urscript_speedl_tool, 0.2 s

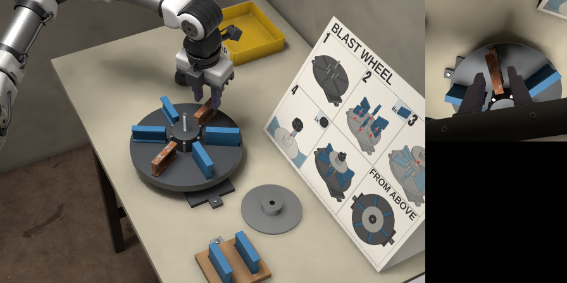R -13 923 980, 5 100 8, 83 0 -55, 34. Base. Camera 1036, 0 73 68, 100 0 0

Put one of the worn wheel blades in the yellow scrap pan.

speedl(in_tool([-0.003, -0.007, 0.098, 0.00, 0.01, 0.00]), a=5)
rq_move(177)
set_base([0.000, 0.000, 0.00])
